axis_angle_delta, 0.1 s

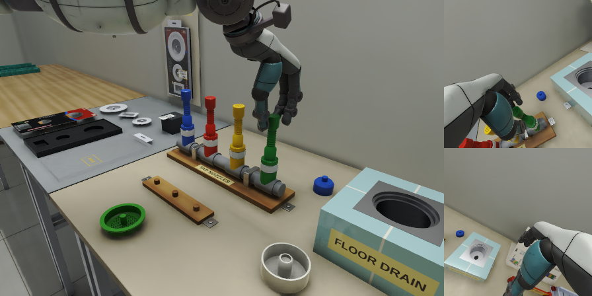R 694 0 355, 0 0 -100, 100 0 0, 119, tips 21 -14 152, 30 130 154, 6 130 155. L 726 370 187, 0 1 -100, -99 -11 0, 38, tips 21 -30 153, 34 -88 155, 8 -90 154. Base. Camera 311 22 379, 57 69 -43, 77 -64 0

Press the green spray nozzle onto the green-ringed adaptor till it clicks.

right position: 0.0 0.0 0.0
left position: 0.0 0.0 0.3; gripper: 4.9; thumb: 0.0 0.7 0.1; index: 0.0 -0.4 0.0; middle: 0.1 -0.3 0.1
base: 0.0 0.0 0.0
